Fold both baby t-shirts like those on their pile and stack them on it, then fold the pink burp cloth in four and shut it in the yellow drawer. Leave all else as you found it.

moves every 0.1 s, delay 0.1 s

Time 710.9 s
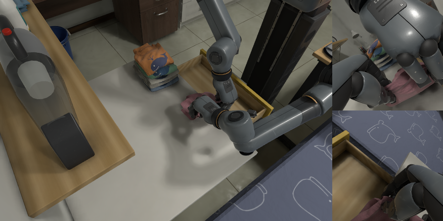C555 R553680380479593529555535425002t515541622i525559624m506559624r487555621e517564440 L533679365479593529554536424000t517463625i524449625m506448627r487452621e632630362

R509510489504500503500e510521492 L508511489504500503500e498501502
R507509489504500503500e513516490 L507509489504500503500
R507508490504500503500 L507509491504500503500
R507507491503500503500 L507507491503500502500
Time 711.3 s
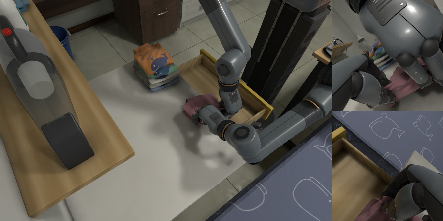C555 R556684375474590535553543427002t515541622i525559624m506559624r487555621e522572435 L536683361474590535553544427000t516463625i524449625m506448627r487452621e631631363

R507506490503500503500 L507506490503500502500
R506506491503500503500 L507506491503500502500
R505505493502500502500 L505505493502500502500
hold
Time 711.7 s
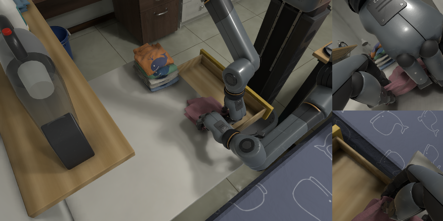C555 R559687371471587540551550430002t515541622i525559624m506559624r487555621e529577431 L539686357471587540551549430000t516464625i524449625m506448626r487452621e630631363

R501500499
hold
L500501500
hold
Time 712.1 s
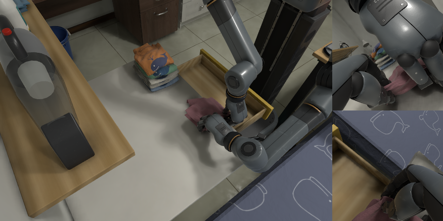C555 R560687370470586540551550430002t515541622i525559624m506559624r487555621e530578430 L539687356470587540550550430000t516464625i524449625m506448626r487452621e630631363

hold
R500500500 L500501499
R500500499t504518493i499488496m500494498 Lt502476492i499508497m500509496
R501500499t503512496i499491497m500496499r500501500 L501500499t501488496i500501499m500501498r500495500
R502500499t502500500i500497499m500499500r500504500 L501500498t501492498i500500499r500496500
R501500498t501492501i500502500m500503500r499507500 L502501498t501499498i501492501m500495498r499493500
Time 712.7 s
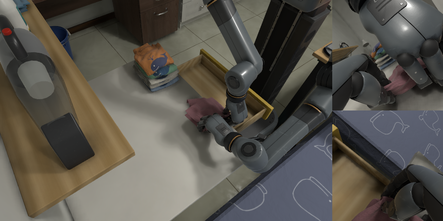C555 R560687370470586540551550430002t516541622i525559625m506559624r487556621e531578430 L540687356471587540551550430000t516464625i524449625m506447626r487450621e630631363

R501500498t501492501m500502500r500505500 L501500498t501494498i501494501m500501499r500498500
R502500498t501489501i501506500m500505501r499506500 L501500498t501499497i501492498m500496499r499494500
R502500498t500494500i500503500m500502500r500502500e500505501 L501499498t501498498m500499499r500498500
R502500498t500494500i500505500m500505500r500505500 L502499498501500500500t501505498i502484497m500493499r499494500
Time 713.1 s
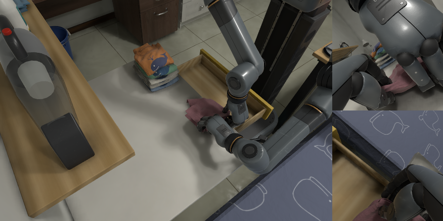C555 R560687369470586540551550430016t517530624i525563624m506563625r486563621e531578430 L540687355471587540551550430002t517462623i524444625m506444624r487444621e630630362

R502499497t500498500i500502500m500503500r500503500 L502499497t500504500i501494500m500497500r500497500
R503498497t500496500i500505500m500506500r499506500 L502499497t499509501i500495501m500493501r499492500
R503498497t500498500i500503500m500503500r500503500e500506501 L503498497t499508501m500494501r499493500
R503498496t500495500i501505500m500506500r500505500e499509503 L503498497t500512501i501493501m500489501r499491500
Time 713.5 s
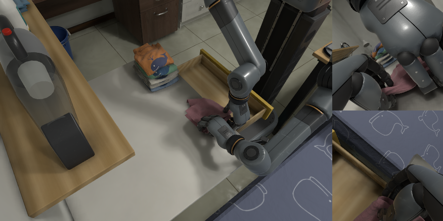C555 R561687368470586540551550430026t517526623i525568625m506568624r486568621e532580430 L541687353470586541551551430016t517469623i525434624m506437624r486437621e630630362

R502497496t500498500i500502500m500502500r500502500e499506503 L502497497t500503501i500499501m500497500r500497500
R502496497t500495500i500504500m500504500r500504500e500502501 L502496497499500500500t500506500i500495500m500494499r499494500
R502494497499500499500t500497500i500502500m500502500 L502495497498500499500t500502500i500499500m500499500r500497500
R503490497498500498500t500496500i500504500m500504500r500504500 L502490498497500497500t500506500i501494500m500494500r499494500
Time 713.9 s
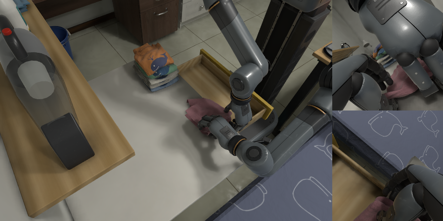C555 R562685366470587540551550430034t517522623i526572625m506572624r485572621e532582431 L542685352471587540551550430030t517476624i526430625m506430624r485430621e631630361

R502486498496500497500i500502500m500502500r500502500 L501485499495500496500t500502500i500498500m500499500r500498500
R501483498494500496500t500497500i500502500m500502500r500502500 L501483499493501496500t500504500i500496500m500496500r500496500
R501482499493500495500i500502500m500502500r500502500 L502483499494500496500t500502500i500499500m500499500r500499500
R500485501494500495500 L502484498496500497500t500503500i500497500m500497500r500497500
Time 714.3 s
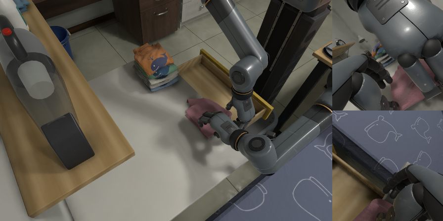C555 R563679365475591534553542427040t517518623i526575625m506575624r485575621e527579433 L543679351476591533553541426038t517480624i526426625m506426625r485425621e635628359

R499488503494501495500t500499500 L504487497498499498500
R498490507493504495500t500499500i500501500 L506489495500497499500t500502500m500498500
R496490512492507495500m500501500r500501500e479490518 L508490494500495500500r500499500
R496491517492509495500t500499500 L509490494500493500500m500499500
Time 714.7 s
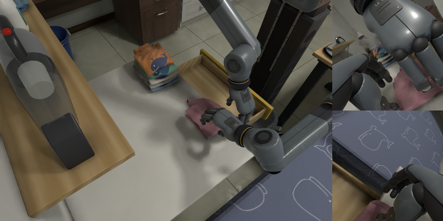C555 R563674367482595525553531421043t516517623i526576625m506576624r485577621e520575438 L545674349477593530557538427043t516483624i526423625m506423625r485423621e639627357

R496493519492510495500 L510491495500493500500
R498496513495507496500 L507495496500495500500
hold
hold
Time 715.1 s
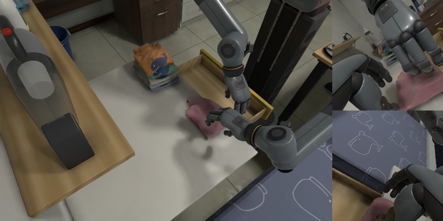C555 R562672373490598517545520413044t516517623i526577625m506577625r485577621e511574448 L548671347475593528562537431043t516483624i526423625m506423625r485423621e646627358

hold
hold
hold
L500499502
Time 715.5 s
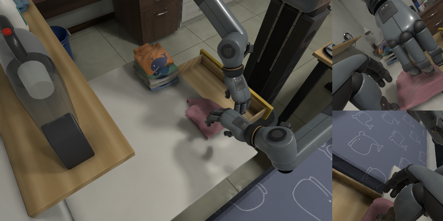C555 R562672372491598518545520413044t516517623i526577625m506577625r485577621e511574449 L548671347475593528563538432043t516483624i526423625m506423625r485423621e646627358

hold
hold
L500500500
hold
hold
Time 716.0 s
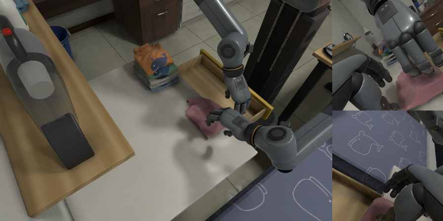C555 R562672372491598518545520413044t516517623i526577625m506577625r485577621e511574449 L548671347475593528562538432043t516483624i526423625m506423625r485423621e646627358

R498497510496505498500i500501500 L505497499500495500500t500501500i500499500
R496495520492511496500t500499500m500501500r500501500 L510495497500491500500m500499500r500499500
R495495524489514495500 L511494499500489500500e522503512
R496496523488514496500i500501500 L510495501500489500500t500501500i500499500r500499500e521504514
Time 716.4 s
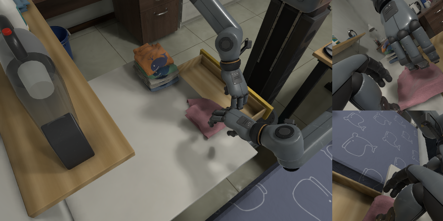C555 R561671377495599511537512408045t516516623i526577625m506578625r485578621e506578456 L551669346472593526568538437045t516484624i526423625m506422625r485422621e651627360

R496498522489513497500 L510498503500489500500
R497500519489512497500t500499500i500501500m500501500r500501500 L510500505501489501500t500501500i500499500m500499500r500499500
R497501518488512497500 L512501508501488502500
R497502520487513498500t500498500i500501500r500501500e511536551 L514502511502487503500t501501500i500499500r500499500
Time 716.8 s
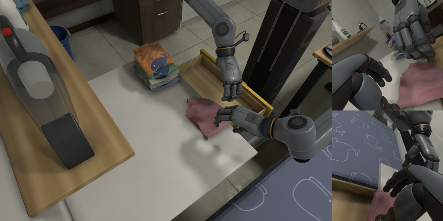C555 R559670385501600494519494402047t516516623i526578625m506579625r485578621e503593478 L555669347468592521578539450046t516485624i526422625m506421625r485422621e660628366

R498503522486514499500e517536551 L517503513502486505500
R498504521486514499500i500501500m500501500r500501500e523535551 L519504514502486505500t500501500i500499500m500499500r500499500
R498505519487513499500 L519505514503486506500t500501500
R498506517487513500500r500501500 L519506513503486507500t500501500r500499500
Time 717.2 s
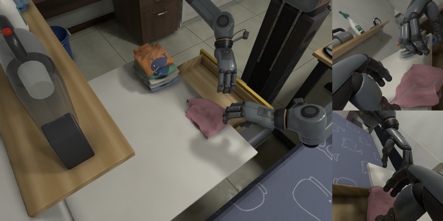C555 R558671393499597474499474403049t516514623i526579625m506579625r485579621e509608500 L562670353458589516583545468048t517485624i526421625m506421625r485421621e672630380

R498507515488513501500 L519506513502486506500
R499507513489512502500 L518506513501487506500
R499507510490510502500e525516521 L516506511501489506500
R499507506490509502500e521513514 L513506510501490505500
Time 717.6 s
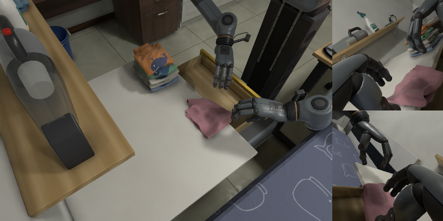C555 R558673399492591459483458411049t516514623i527579625m506580625r484580621e522619516 L570673358447584509583554487049t517486624i526421625m506420625r484420621e680630399

R499507504491508502500 L510507510500491504500
R500507503492507502500 L508507511500492504500
R500508502493506503500 L507508512500493504500
R499509502494506503500 L506509513500493504500e497496528
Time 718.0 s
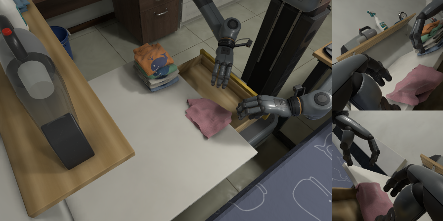C555 R557676400484584449475446419049t516514623i527579625m506580625r484580621e530624520 L574675362441580502580559498049t517486624i526421625m506420625r484420621e681629415

R500509501494506502500 L504510514500493503500e500495523
R500509501494506502500 L502510515500494503500e501494519
R500510501495505502500 L501509515500495504500e499494517
R500510501495504502500 L501510515500495503500e498495516
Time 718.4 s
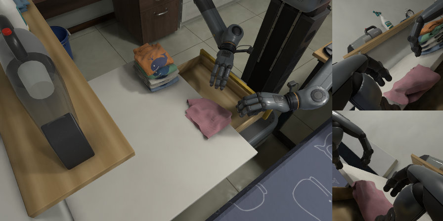C555 R557679401477579444470439426049t516514623i527579625m506580625r484580621e535628520 L575679368437578497577563504049t517486624i526421625m506420625r484420621e681627426

R500510500496504502500 L500510514500495503500e497496515
R500509500496504502500 L499509513500496503500e497497513
L499506508e498498507
L500503503500499500500e500499502
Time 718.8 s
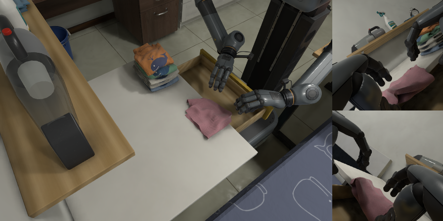C555 R557684401471574440468433433049t516514623i527579625m506580625r484580621e538630518 L575683374434574492574567510049t517486624i526421625m506420625r484420621e679625432

R500500500 L500500500
hold
hold
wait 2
L500500499
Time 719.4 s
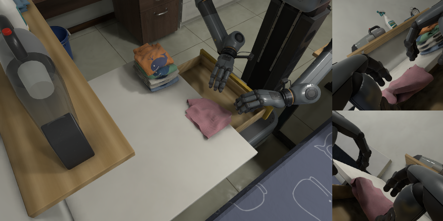C555 R557684401471574440468433433049t516514623i527579625m506580625r484580621e538630518 L575684374434574492574567510049t517486624i526421625m506420625r484420621e679625433

hold
hold
hold
R497497500502501499500 L499495496500501498500e509498488
R495494499504503498500t501501500r500499500 L499490492500502496500m500501500r500501500e519496475
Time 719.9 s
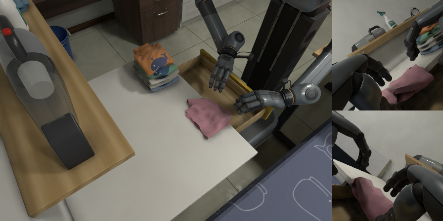C555 R557684401471574440468433433049t516514623i527579625m506580625r484580621e538630518 L575684374434574492574567510049t517486624i526421625m506420625r484420621e679625432

R493492497506504497500i500499500m500499500 L499487488501503494500
R492490496507505496500t500502500i500498500m500497500r500498500 L499484485501503493500t500499500i500501500
R489489496508506495500t500504500m500499500r500498500 L498481482501503492500m500501500r500501500
R487490496508507495500t500502500i500498500m500498500r500498500 L496480481501504492500r500501500
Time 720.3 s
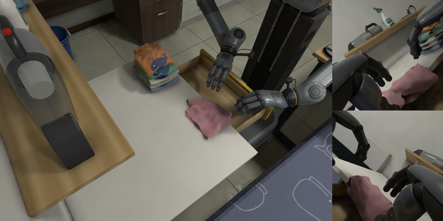C555 R554681400471579446463439430048t517515623i526579625m506579625r485579621e540631519 L575679370439579494578562508049t517486624i526421625m506421625r485421621e688623419

R485490494509507495500t500503500i500498500r500498500 L495479480501505491500t500495500i500503500m500502500r500501500
R484491493510508494500t500508499i500495499m500497499r500497500 L494478478500505491500t500498500i500502500r500502500
R482493493510508493500t500501500i500499500m500499500 L493479476500505490500t500497500i500502500
R481496493510508492500t500505500i500497500m500498500r500498500 L492480475500505490500t499500500
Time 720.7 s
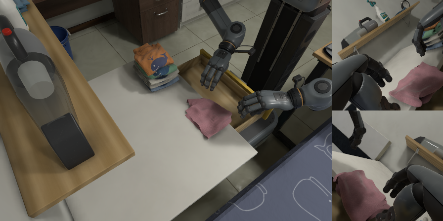C555 R548677399473588460451452427042t517518623i526576625m506577624r485577621e542632518 L574671362449586498586551504044t517483624i526423625m506422625r485422621e695614391

R480499492510509492500t500498501i500499501 L490480476500505490500t499500500
R479500491510509492500t500501500i500499500r500498500e496504479 L489480476500505490500t500499500i500501500r500501500
R478501491509508492500t500507499i500496500m500498500e494502479 L488481475500506491500t501500500m500501500
R478502491508508492500t500501500i500498500m500498500r500498500e495502479 L487483475500506492500t500499500r500501500
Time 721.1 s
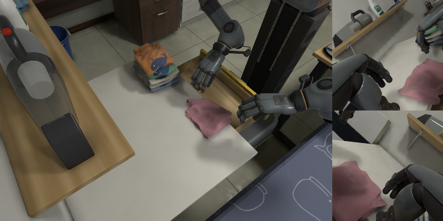C555 R540676396480595477437469429036t517521624i526573625m506575624r485574621e541634510 L570662351462593501593538497042t516482624i526424625m506423625r485423621e690595360

R480503492508508492500t500501500m500499500 L487485477499505492500m500501500
R481504492508507492500t500497500m500498500r500499500 L487486478499504493500
R482505492506506493500t500498500 L488488480499503494500
R483505493505506494500r500499500 L489489483499503495500m500501500
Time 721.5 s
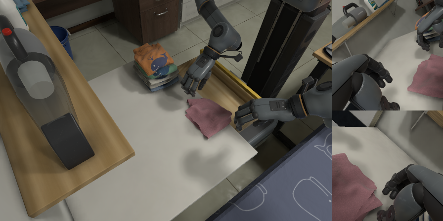C555 R531678393490599491426487434032t517524623i526571625m506573624r485572621e540635502 L565655341474597503596526489041t517482624i526425625m506424625r485424621e680584347

R486504494504505495500 L491491486499503495500
R489504496503504496500 L492493489500503496500
R494503497 L495496493
R498501499
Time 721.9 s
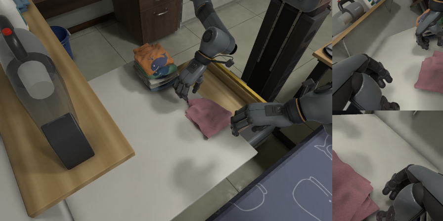C555 R525680390500600500420499440033t517522623i526571625m506571624r485571621e539635495 L560650333482598503597518484040t516482624i526425625m506425625r485424621e674582342

hold
hold
hold
R501501500500505500500m500501500
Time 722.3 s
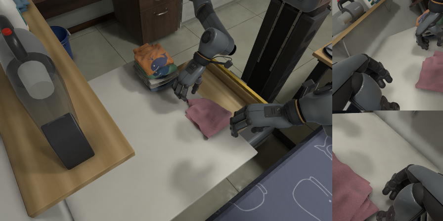C555 R524681390500600500420499441033t517522623i526571625m506571624r485571621e539635495 L560650332483598504597518484040t516482624i526425625m506425625r485424621e673582342

R503502500501509500500t500503500i500497500m500499500r500499500
R504504500500512500500t500501500i500499500
R504507500500513500500t500503500i500498500m500499500
R503512500500511500500t500499500i500501500e508504491
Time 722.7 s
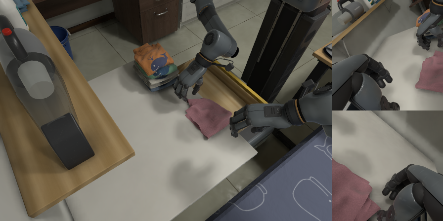C555 R525682390500600500413500450030t517524623i526570625m506571624r485571621e542637493 L560650332483598504597518484040t516482624i526425625m506425625r485424621e673582342

R502515500500509500500e506502493
R501516500500506500500
R501516500500503500500
R501511501
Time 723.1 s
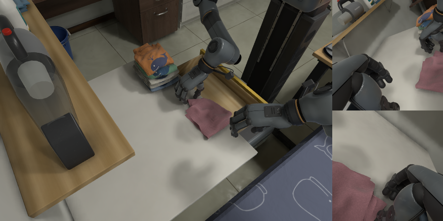C555 R526687390500600500407500462031t517523623i526570625m506571624r485570621e545638490 L560650332483598504597518484040t516482624i526425625m506425625r485424621e673582342

hold
R500503501
Ri500499500r500498500
Rt501504500i500497500m500499500r500495500
Rt501511498i499493498m500497499
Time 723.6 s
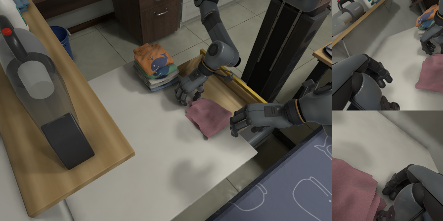C555 R526690390499600500407499464031t516523623i526571625m506571624r485570621e546638489 L560650332483598503597518484040t516482624i526425625m506425625r485424621e673582342

Rt502519496i499489498m500495499
Rt502519495i499490498m500495499r500498500
Rt501512497m500496500r500497500
Rt500499501i500499500r500496500
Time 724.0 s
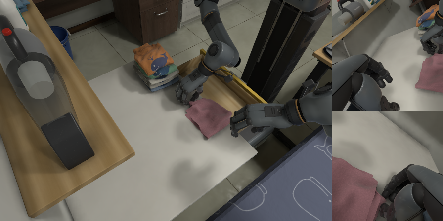C555 R526690390500600500407500464012t518536621i525562623m506567623r486566621e546638489 L560650332483598504597518484040t516482624i526425625m506425625r485424621e673582342

Rt499494503r500496500
Rm500499501r500497500
Rt500502500i500498500m500497500r500497500
Rt500505498i500496499m500496499
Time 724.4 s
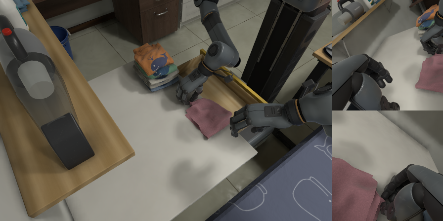C555 R526690390499600500407499464007t518539621i525559623m506564623r486561621e546638489 L560650332483598504597518484040t516482624i526425625m506425625r485424621e673582342

Rt500505498r500498500
Rt501510496i499494498m500496499r500498500
R500501500
hold
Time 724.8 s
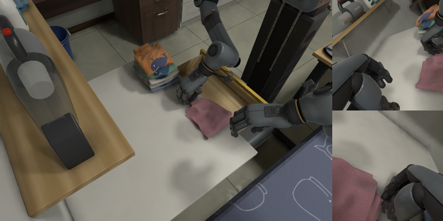C555 R526690390499600500407499463000t517543620i524557622m506560622r486558621e546638489 L560650332483598504597518484040t516482624i526425625m506425625r485424621e673582342

Ri499493498m500498500r500499500
Rr500499500
Rt502507498r500499500
Ri499493498m500499500r500499500
Rt502508498m500498500r500498500
Ri499492498
Rt503508497m500498500r500498500
Rt503508497i499491497m500497499r500498500
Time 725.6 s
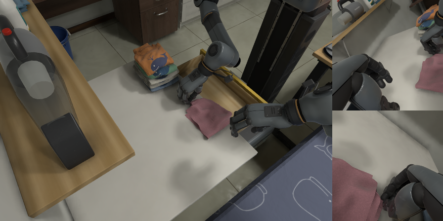C555 R526690390499600500407499464000t516547619i524555623m506556623r487554621e546638489 L560650332483598503597518484040t516482624i526425625m506425625r485424621e673582342

Rt503508497
Ri499491497m500497499
Rt503508497r500499500
hold
Rt503509497m500496499r500499500
Ri499492497
R499498500t503509496r500499500
R498494501501498500500t503510496i499491497r500499500
R496489500500497500500m500496499r500499500
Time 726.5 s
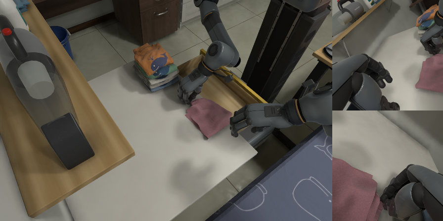C555 R526690390500600500407500463000t516547620i524554624m506555623r487552621e546638489 L560650332483598504597518484040t516482624i526425625m506425625r485424621e673582342

R496486500500497500500i499490496
R496484500500496500500t501494504i500498501m500498501r500496500
R496484500500496500500t501495504i500497501m500496501
R496487500500497500500t501498502i500495499m500495500
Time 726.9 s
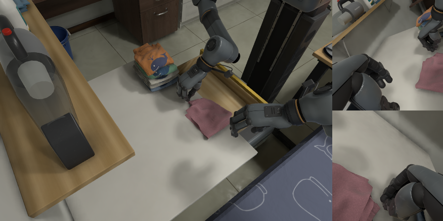C555 R524684390499600500409500459000t515546621i524554625m506555624r487550621e544638491 L560650332483598504597518484040t516482624i526425625m506425625r485424621e673582342

R496490501500498500500t502502499m500498499r500503500
R498494500t501501500i500498499m500499499
Rt501502499i500498499m500499499
Rt501503499i500497499m500498499
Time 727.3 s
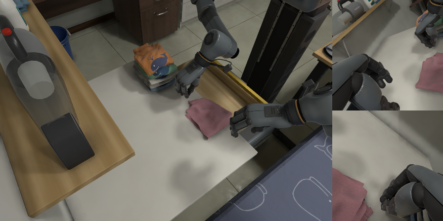C555 R523680390500600500410500456000t516543623i524553625m506553625r487550621e543637491 L560650332483598504597518484040t516482624i526425625m506425625r485424621e673582342

R500500500
Rt501503499i500496499
hold
hold
Ri500497499
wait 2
Rt501502499
hold
Rt501503499
R501500499t501503499i500498499
R502500496500500499500t501499500i500501500m500501500r500503500
R504500493t501496500i500503500m500503500r500504500
